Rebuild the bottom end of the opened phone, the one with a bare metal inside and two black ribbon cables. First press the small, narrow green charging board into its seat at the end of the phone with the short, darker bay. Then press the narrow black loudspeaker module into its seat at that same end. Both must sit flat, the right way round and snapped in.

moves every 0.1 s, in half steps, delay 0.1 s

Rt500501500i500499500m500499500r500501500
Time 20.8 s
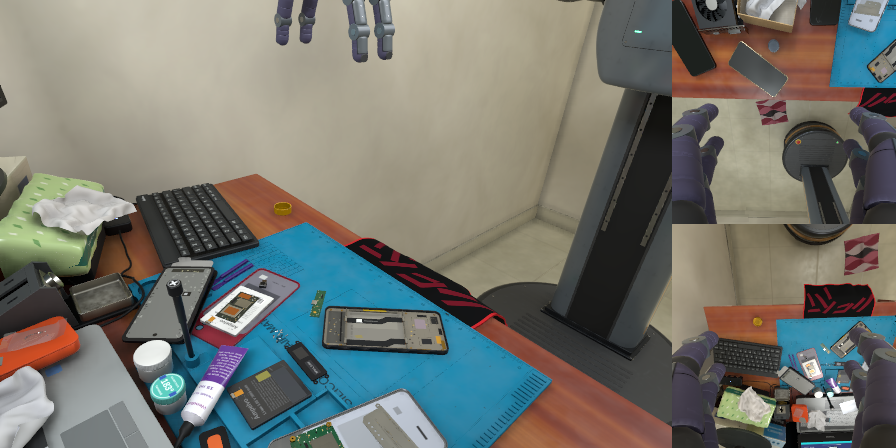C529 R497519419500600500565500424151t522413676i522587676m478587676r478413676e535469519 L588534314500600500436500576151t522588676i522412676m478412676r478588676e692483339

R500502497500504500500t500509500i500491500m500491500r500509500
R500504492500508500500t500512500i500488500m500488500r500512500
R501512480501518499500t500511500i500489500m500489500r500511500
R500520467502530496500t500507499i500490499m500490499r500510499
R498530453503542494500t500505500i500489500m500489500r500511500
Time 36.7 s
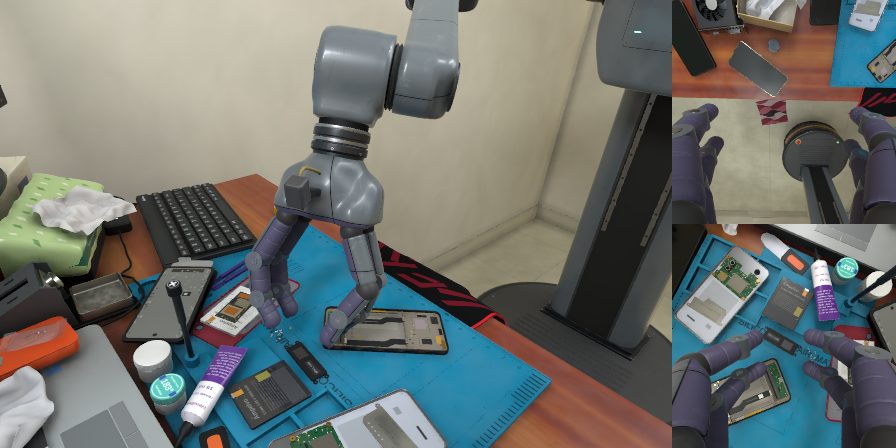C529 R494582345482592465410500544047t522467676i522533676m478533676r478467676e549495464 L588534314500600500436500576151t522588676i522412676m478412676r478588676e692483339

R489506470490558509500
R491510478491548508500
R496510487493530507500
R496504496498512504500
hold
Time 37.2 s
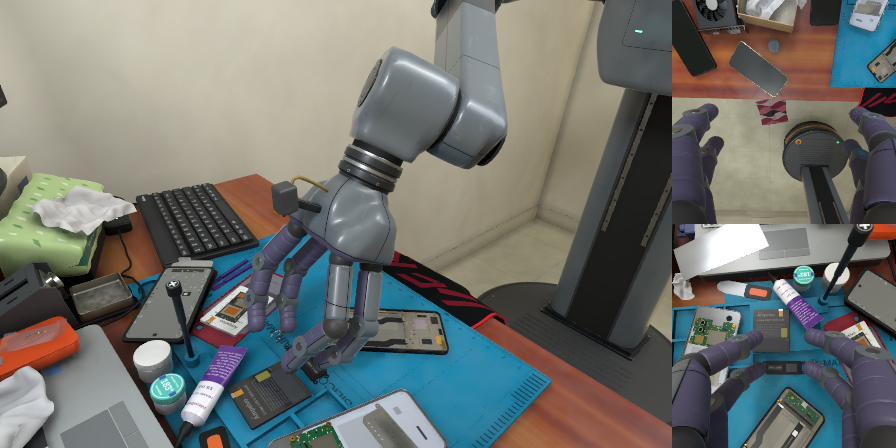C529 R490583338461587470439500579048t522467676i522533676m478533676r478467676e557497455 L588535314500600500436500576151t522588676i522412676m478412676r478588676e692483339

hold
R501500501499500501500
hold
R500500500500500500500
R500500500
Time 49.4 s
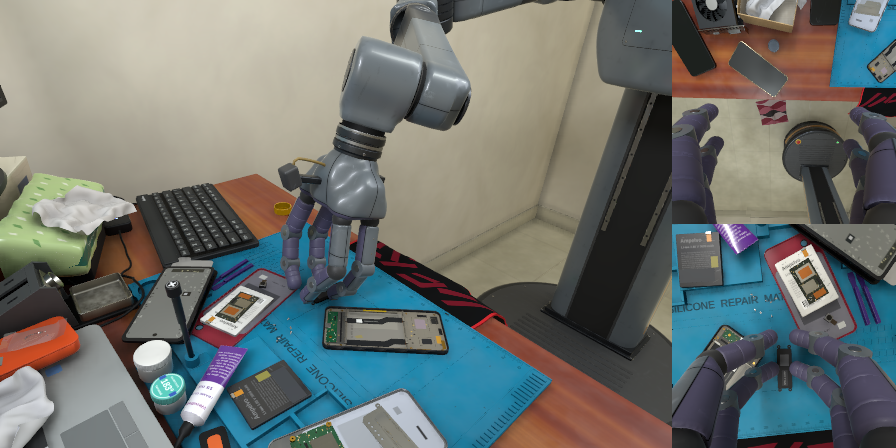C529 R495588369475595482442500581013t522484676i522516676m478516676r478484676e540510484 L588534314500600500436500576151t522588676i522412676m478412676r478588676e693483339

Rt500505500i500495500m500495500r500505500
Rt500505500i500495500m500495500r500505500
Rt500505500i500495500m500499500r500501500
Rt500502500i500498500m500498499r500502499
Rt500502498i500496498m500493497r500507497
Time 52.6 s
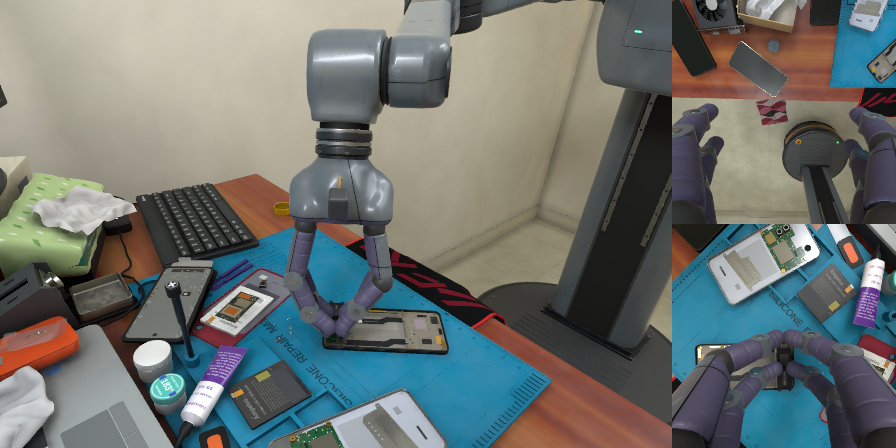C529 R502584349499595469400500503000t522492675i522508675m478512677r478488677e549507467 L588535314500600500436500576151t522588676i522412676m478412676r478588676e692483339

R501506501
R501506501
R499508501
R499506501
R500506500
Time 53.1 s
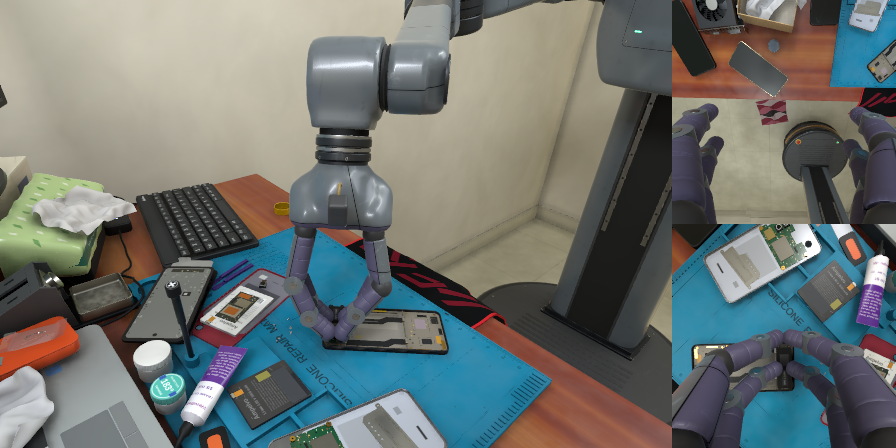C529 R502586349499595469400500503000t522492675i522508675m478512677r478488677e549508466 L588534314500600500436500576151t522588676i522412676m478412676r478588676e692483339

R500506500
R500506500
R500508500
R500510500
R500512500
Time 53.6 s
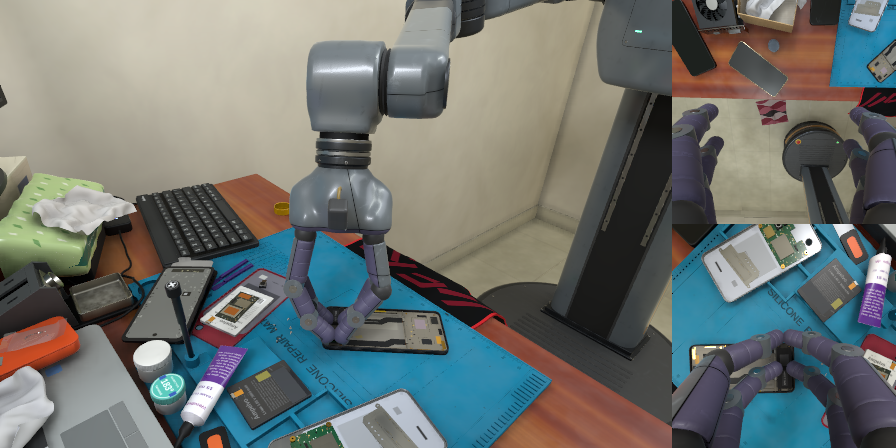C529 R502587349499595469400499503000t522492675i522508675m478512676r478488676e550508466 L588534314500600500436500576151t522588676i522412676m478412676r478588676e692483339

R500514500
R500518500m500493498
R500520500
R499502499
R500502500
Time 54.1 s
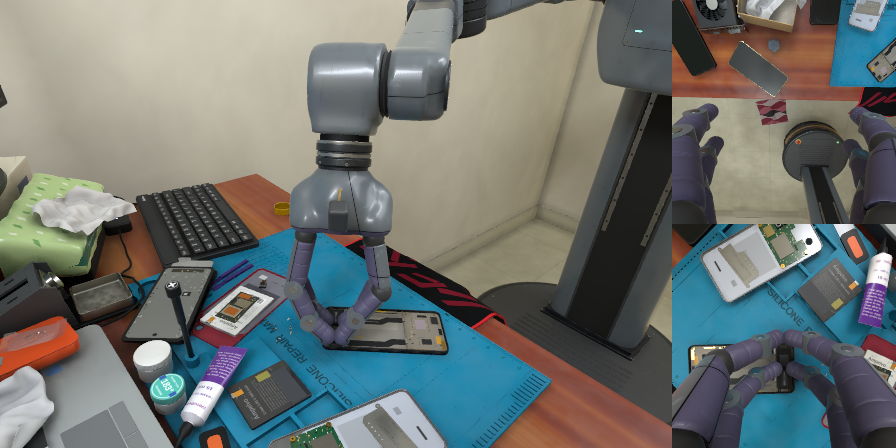C529 R502587349498595469400499503000t522492675i522508675m478512676r478488676e550508465 L588534314500600500436500576151t522588676i522412676m478412676r478588676e692483339

hold
hold
hold
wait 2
R501502501t500499500i500500499m500496498r500504498
Rt500494500i500505500m500502499r500499499
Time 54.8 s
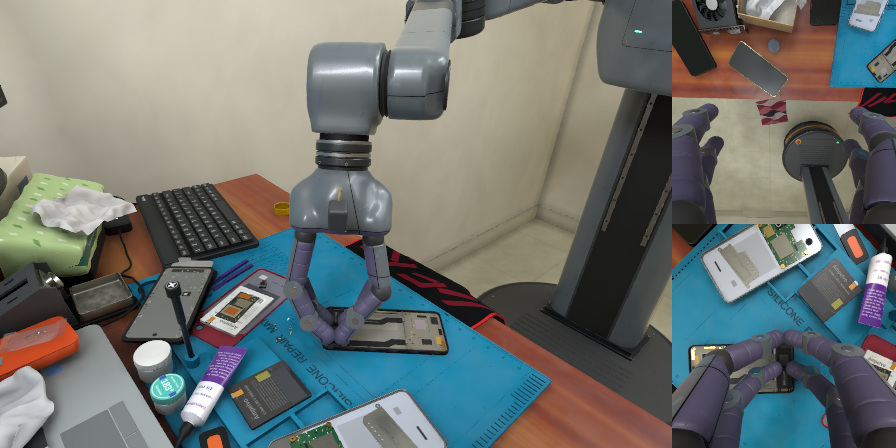C529 R502587349499595469400499503000t522492675i522508675m478511676r478488676e550508466 L588534314500600500436500576151t522588676i522412676m478412676r478588676e693483339

Rt500491501i500509501m500506500r500495500
Rt500492501i500509501m500507500r500494500
Rm500507500r500494500
Rm500507501r500494501
Rm500507502
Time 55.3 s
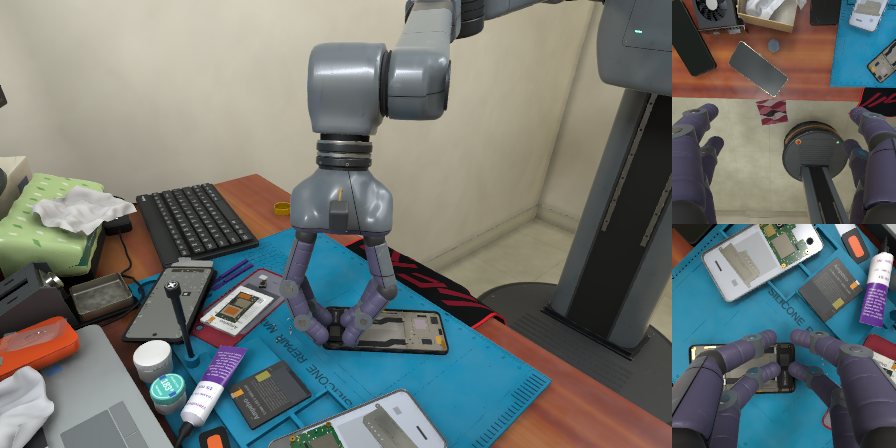C529 R502587349499595469400499503015t522483676i522517676m478514675r478486675e550508466 L588534314500600500436500576151t522588676i522412676m478412676r478588676e693483339

Rr500499500
R497494500m500507502
R497488500m500507502r500501500
R499478501m500504501
R503466503m500498500
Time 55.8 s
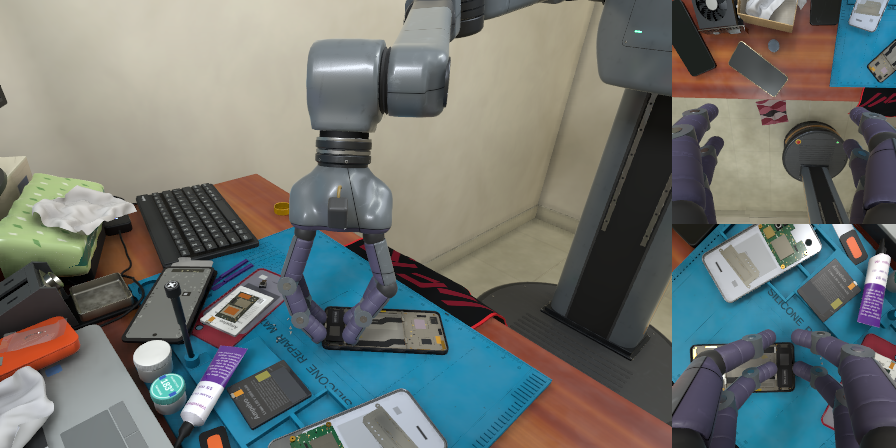C529 R502586349499595469400499503017t522482676i522518676m478520676r478481676e549508466 L588534314500600500436500576151t522588676i522412676m478412676r478588676e692483339

R502446511m500496500
R500432521
R498424531e468466545
R501430537e469466549
R501446534
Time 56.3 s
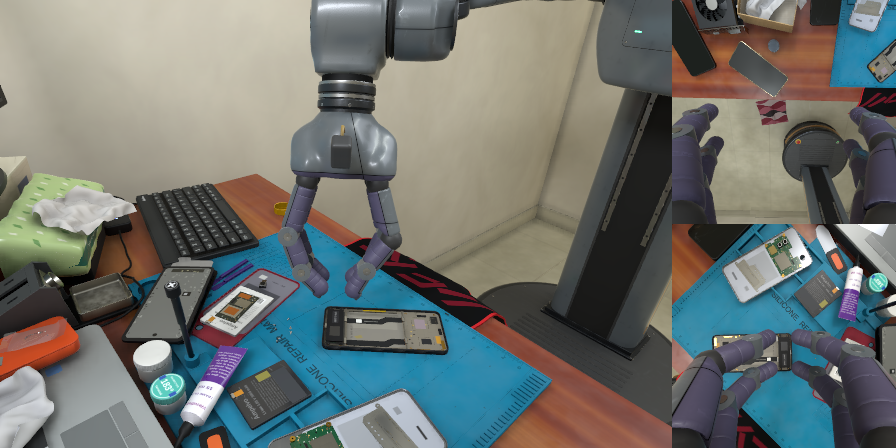C529 R502571353498595469400499503017t522482676i522518676m478518676r478482676e543502475 L588535314500600500436500576151t522588676i522412676m478412676r478588676e692483339

R502464526
R499482514
hold
hold
hold
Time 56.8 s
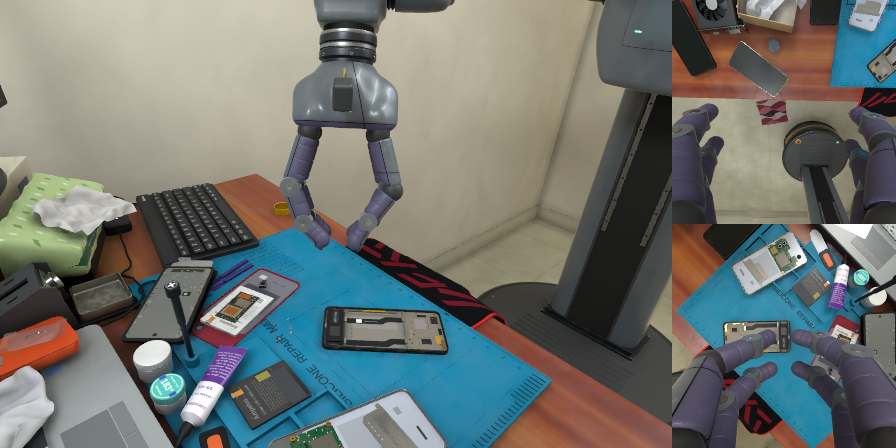C529 R502562359499595469400499503017t522482676i522518676m478518676r478482676e539498482 L588534314500600500436500576151t522588676i522412676m478412676r478588676e693483339

R501500501
hold
hold
hold
hold
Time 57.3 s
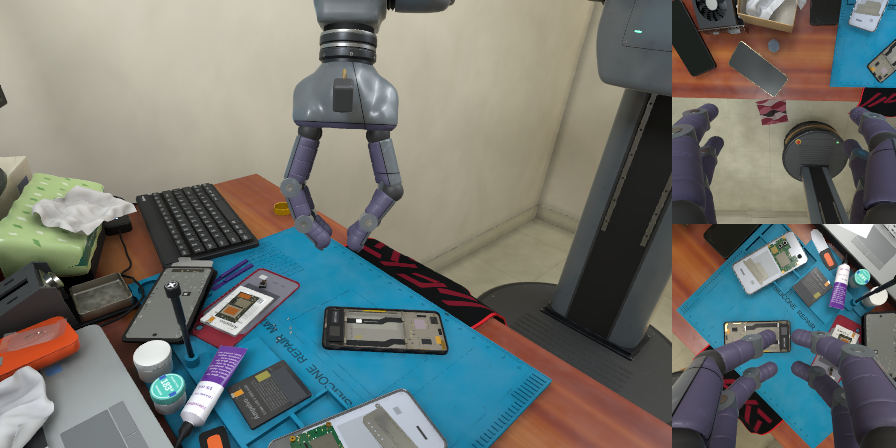C529 R502562359499595469400500503017t522482676i522518676m478518676r478482676e539499482 L588534314500600500436500576151t522588676i522412676m478412676r478588676e692483339

hold
hold
hold
hold
hold
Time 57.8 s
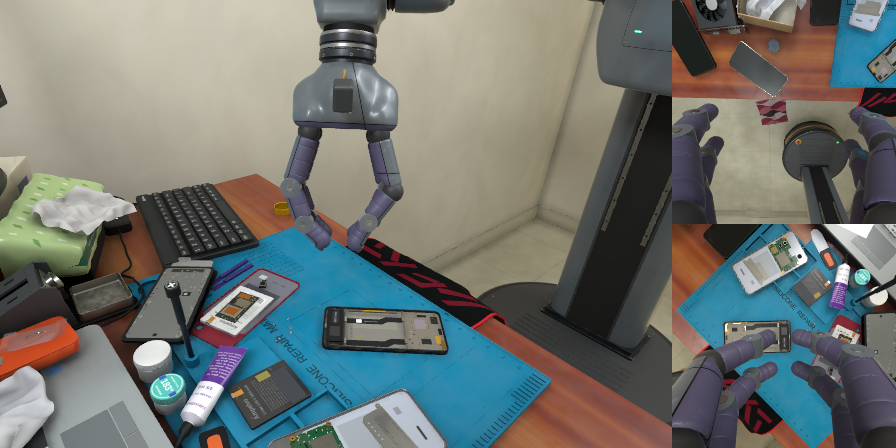C529 R502562359499595469400500503017t522482676i522518676m478518676r478482676e539499482 L588534314500600500436500576151t522588676i522412676m478412676r478588676e692483339

done
